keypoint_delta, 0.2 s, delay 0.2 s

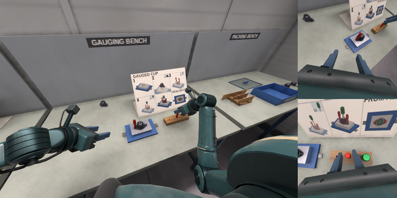R 185 435 460, -34 78 52, 83 0 55, 30. L -200 358 252, 30 70 65, 90 1 -43, 56. Base. Camera 1374, 0 60 80, 100 0 0

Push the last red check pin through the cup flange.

R500506501504500502497500497 L500500500 B500500500
